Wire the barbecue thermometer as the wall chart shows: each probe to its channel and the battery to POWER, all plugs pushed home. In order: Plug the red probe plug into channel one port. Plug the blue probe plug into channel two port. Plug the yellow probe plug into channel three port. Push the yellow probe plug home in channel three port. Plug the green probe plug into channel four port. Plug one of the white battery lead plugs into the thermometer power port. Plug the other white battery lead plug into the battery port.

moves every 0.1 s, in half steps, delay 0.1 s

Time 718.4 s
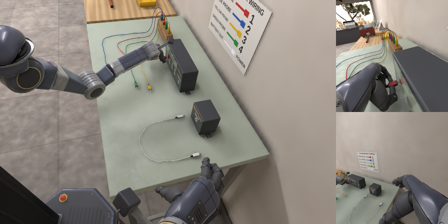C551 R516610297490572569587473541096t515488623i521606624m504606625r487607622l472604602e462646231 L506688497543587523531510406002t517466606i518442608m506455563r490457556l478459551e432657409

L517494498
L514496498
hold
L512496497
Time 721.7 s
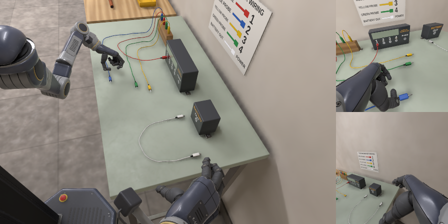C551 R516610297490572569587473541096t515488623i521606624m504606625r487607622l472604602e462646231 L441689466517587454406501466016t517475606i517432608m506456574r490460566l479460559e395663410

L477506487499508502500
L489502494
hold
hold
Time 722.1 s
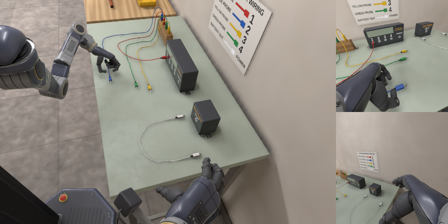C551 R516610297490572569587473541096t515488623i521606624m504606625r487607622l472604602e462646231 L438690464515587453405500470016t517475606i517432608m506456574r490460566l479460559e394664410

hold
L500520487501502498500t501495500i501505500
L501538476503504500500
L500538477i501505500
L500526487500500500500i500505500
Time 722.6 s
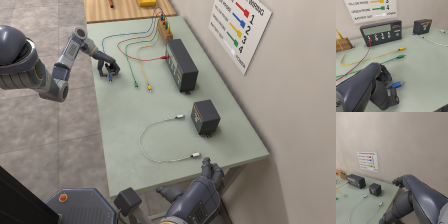C551 R516610297490572569587473541096t515488623i521606624m504606625r487607622l472604602e462646231 L438696461514587454404500471009t518470606i518436608m506456574r490460566l479460559e394666406

L499514494t500499500i500505500
Lt500498500i500505500
L498502499t500497500i501505500
Lt500496500i501505500
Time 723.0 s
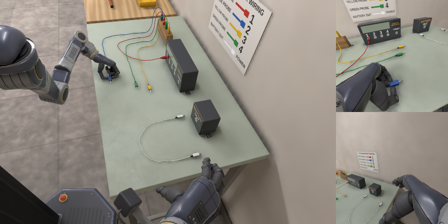C551 R516610297490572569587473541096t515488623i521606624m504606625r487607622l472604602e462646231 L438698461514587453404500471003t518468606i519442608m506456574r490460566l479460559e395667406

Lt499500500i500501500
Lt499498498i500502498m500500499r500499499l500500499
L498502496t500495497i501505496m500500497r500500497l500500497
Lt500493497i501506496
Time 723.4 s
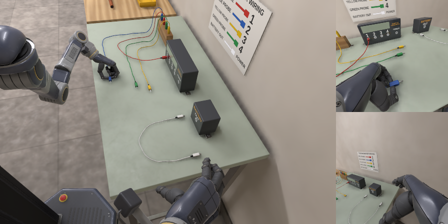C551 R516610297490572569587473541096t515488623i521606624m504606625r487607622l472604602e462646231 L438698460514587454404500471002t518467606i519442607m507456572r490460564l479460558e395667405

Lm500500497r500500497l501500497
Li501508497m500500497r500500497
L498498499m500500497r500500497l501499498
L500478500500496500500t500494497m500500497r500500497l500500498e493500499
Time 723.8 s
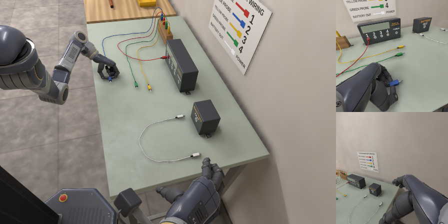C551 R516610297490572569587473541096t515488623i521606624m504606625r487607622l472604602e462646231 L438698460514587453404500471002t518466606i518442608m507456569r490460561l479460555e395667405

L504454501501490498500t500495498i501507497m500500497r500500497l500500498e495502496
L521444506505476497500t500497498i501505497m500500497l500500498e516510487
L541450512505462497500t500498499i501504498m500500497r500499498e530516475
L555468518508454496500m500499498l500499499e532520466
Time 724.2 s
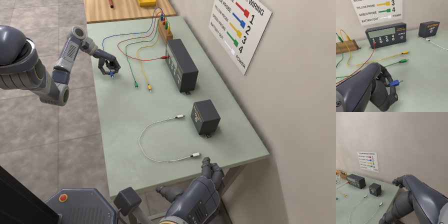C551 R516610297490572569587473541096t515488623i521606624m504606625r487607622l472604602e462646231 L445687463525589461413503451002t518466606i518442608m507456564r491460558l479460552e397669403

L559482522509450495500m500499500r499498500e536524457
L559492522509446495500r499498500
L558494520509446495500t500497498i501505497
L556496519509446495500t500496498i501506497m500500499r500499499l500499499
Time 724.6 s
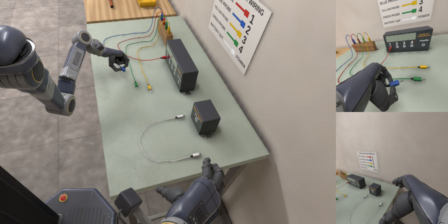C551 R516610297490572569587473541096t515488623i521606624m504606625r487607622l472604602e462646231 L459686469540589480439510421002t518466606i519443608m507455565r490458558l479459552e403674393

L555496518509446495500i501507496
L558496518511446496500t500495497m500500498r500499498
L559498519511446496500t501494497i502508495
L560498517511446496500i502508495
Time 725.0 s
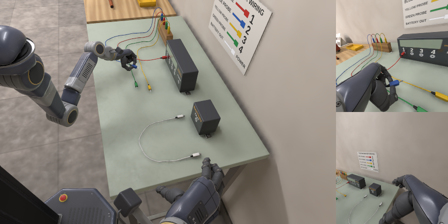C551 R516610297490572569587473541096t515488623i521606624m504606625r487607622l472604602e462646231 L472685474546588505476517404002t518466606i519443608m507455563r490457556l478458551e407676385

L562498519511446496500
L568498521509448495500
L572500522509450495500
L574502523511454496500
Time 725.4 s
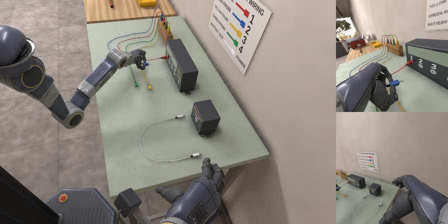C551 R516610297490572569587473541096t515488623i521606624m504606625r487607622l472604602e462646231 L485685479544586525510523403002t518466606i519443608m507455563r490457556l478458551e414675386

L573506524510460497500
L563508520505476497500
L547510515t500495497i500507496
L527510508t500496498i500506497
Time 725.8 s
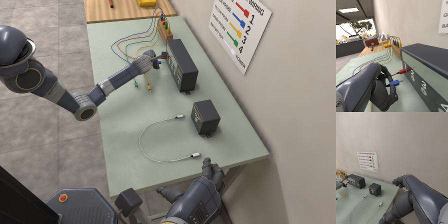C551 R516610297490572569587473541096t515488623i521606624m504606625r487607622l472604602e462646231 L499687484540584537528527408002t518466606i519443608m507455563r490457556l478458551e426670393

L513504503500500500500t500498499i500504498
L504500501m500500501r500500501
Lm500500502l500501501
Lr500501501
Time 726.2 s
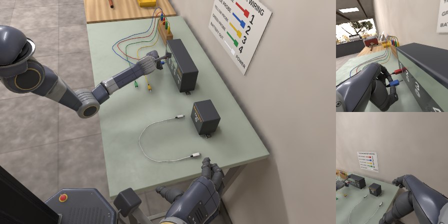C551 R516610297490572569587473541096t515488623i521606624m504606625r487607622l472604602e461646231 L502688485540584537528527408002t518466606i518443608m507455564r490457557l478459552e427669394

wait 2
L504498501
L512498502
L513498503e509490515
L509500502
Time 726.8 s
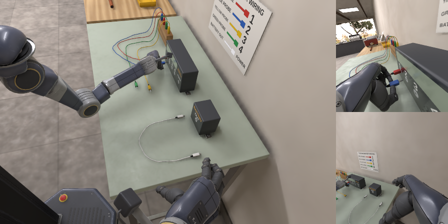C551 R516610297490572569587473541096t515488623i521606624m504606625r487607622l472604602e461646231 L503688485540584537528527408002t518466606i518443608m507455564r490458557l478459552e428668395

L506498502
L507498501
L507496501
L507498501
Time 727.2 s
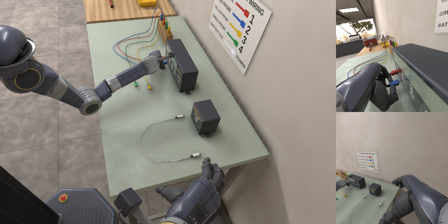C551 R516610297490572569587473541096t515488623i521606624m504606625r487607622l472604602e461646231 L505688486540584537528527408002t518466606i518443608m507455565r490458557l478459552e430667397

hold
Lr500500501l501500501
Lt500497499i501505497r500499500l501500500
Lt500496498i501506496m500500499r500499499
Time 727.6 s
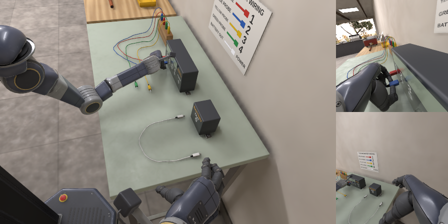C551 R516610297490572569587473541096t515488623i521606624m504606625r487607622l472604602e461646231 L506688486540584537529527408002t518466606i518442608m507455565r490458558l478459552e430667397

Li501507496l500499499
Lt501495498
Lt501494497i502508495m500500499
Lr500500499
Lt501492496i502510494
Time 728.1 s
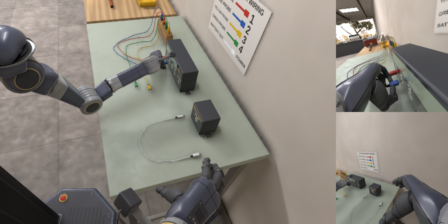C551 R516610297490572569587473541096t515488623i521606624m504606625r487607622l472604602e461646231 L506688486540584537529527408002t518466606i519443608m507455563r490457557l478458551e430667397

Lt502486493i503515491m500500501
L502496497t502483491i504517489
L504496498t502482490i504518488m499500500
L508496499m500500499
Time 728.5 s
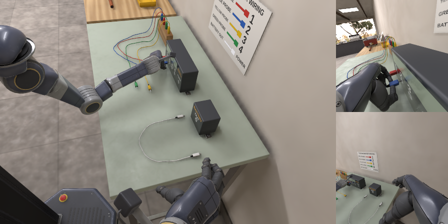C551 R516610297490572569587473541096t515488623i521606624m504606625r487607622l472604602e461646231 L506688486539584537529527408002t518466606i518443608m506455564r490457556l478458551e430666397

L508496499500500500500
L511496499
L511498499
L511496499
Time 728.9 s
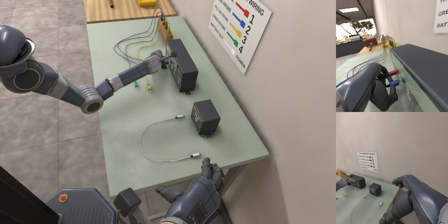C551 R516610297490572569587473541096t515488623i521606624m504606625r487607622l472604602e461646231 L507688487539584537529527408002t518466606i518443608m507455563r490457556l478458551e431666397

L512494497
L514494498
L516496500
L517496498
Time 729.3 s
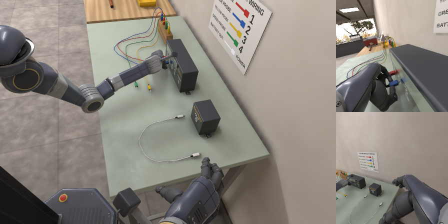C551 R516610297490572569587473541096t515488623i521606624m504606625r487607622l472604602e462646231 L508688487539584537529527408002t516466606i518442608m507455563r490457556l478458551e432665398

hold
L517494498
L520494498
L520494498
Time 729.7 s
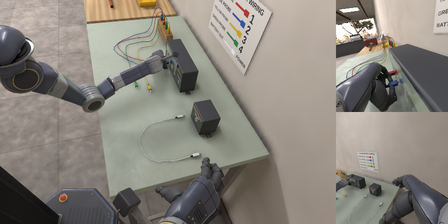C551 R516610297490572569587473541096t515488623i521606624m504606625r487607622l472604602e462646231 L509688487539584537530527408002t515466606i518442608m507455563r490457556l478458551e433664398

L520496498
hold
L515496497
hold
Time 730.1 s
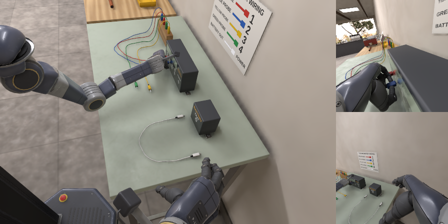C551 R516610297490572569587473541096t515488623i521606624m504606625r487607622l472604602e461646231 L510688487539584537529527408002t516466606i518442608m507455563r490457556l478458551e434664399

hold
hold
Lt505482490i504519487
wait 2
L504498498t503491496i502510495
L501498498t499500500i500501500
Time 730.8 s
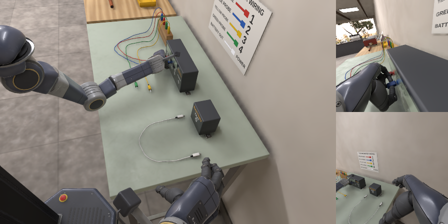C551 R516610297490572569587473541096t515488623i521606624m504606625r487607622l472604602e461646231 L510688487539584537529527408002t516466606i519442608m507455563r490457556l478458551e434664399

L501496498t500502500i500498500
L501494498t500503500i499497500
L501486496t500504500i499496500
L496476492t500508500i499491499m500501503r500501502l500501501
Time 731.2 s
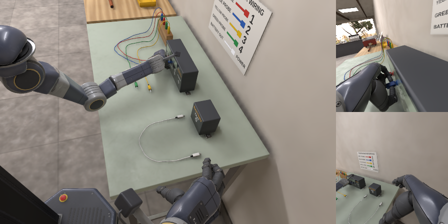C551 R516610297490572569587473541096t515488623i521606624m504606625r487607622l472604602e461646231 L511686487539584537528527408008t516470606i518438609m507455563r490457556l478458551e434664399

L487464487t501506500i499492499m500501507r500501504l501502505
L478458483500502500500m500502507l500501503
L468470472496520502500m500500506r500501506l501502503
L463488463492540504500m500500505l501502503
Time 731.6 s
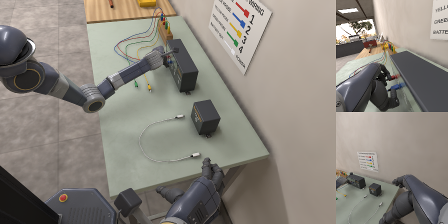C551 R516610297490572569587473541096t515488623i521606624m504606625r487607622l472604602e461646231 L506680482542585531518525405016t517475606i517431608m507457571r490459562l479461556e430667397

L464500461491552505500r500501505
L472506465491556505500r500500502l500500502
L476510469491556505500r500500502l500500501
L478512470491556505500l500500501e463504511
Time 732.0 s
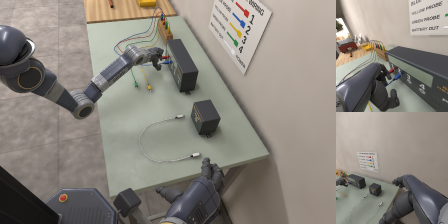C551 R516610297490572569587473541096t515488623i521606624m504606625r487607622l472604602e461646231 L501681474546588509483519403016t517475606i517431608m507457574r490459565l479462558e420671394

L478512470489558504500l500500501
L480510471489558504500l500499501
L481510472490558503500
L482512471491556505500
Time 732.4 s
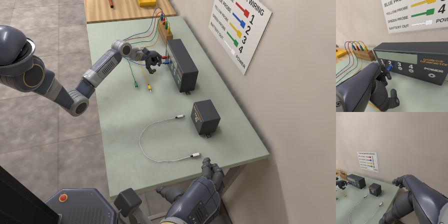C551 R516610297490572569587473541096t515488623i521606624m504606625r487607622l472604602e461646231 L497684467542589483443512419016t517475606i517431608m507457574r490459566l479461559e414670398

L481514469491556505500
L479514468491556505500
L479514465491556505500
L480514464491552505500
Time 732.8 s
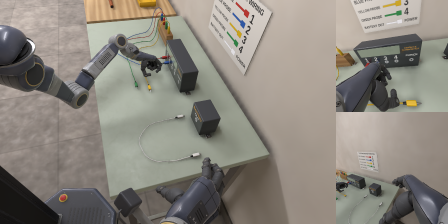C551 R516610297490572569587473541096t515488623i521606624m504606625r487607622l472604602e461646231 L492688458524589461412503453016t517475606i517431608m507457574r490459566l479461559e414666406

L479512465492542504500
L481510469493532502500
L488506480496518502500
L493502489
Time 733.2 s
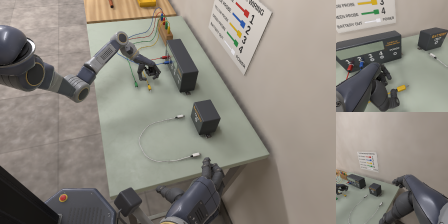C551 R516610297490572569587473541096t515488623i521606624m504606625r487607622l472604602e461646231 L489690453514587453404500472016t517475606i517431608m507457574r490459566l479461559e415664409

hold
hold
hold
L500520484t500495500i500505500
L501538473
